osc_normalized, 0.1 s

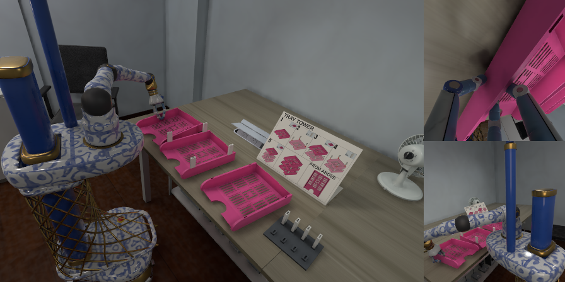R 422 405 42, 15 -42 -89, 30 -84 45, 9, tips 0 -24 147, 5 4 147, -7 4 147. Base. Camera 47 -951 822, 41 72 -56, 89 -44 10

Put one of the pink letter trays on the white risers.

[0.005, 0.009, 0.075, 0.000, 0.000, 0.000, 1.00, 0.000, 0.000, 0.000, 0.000, 0.000, 0.000, 0.000, 0.000, 0.000, 0.000, 0.000, 0.000]
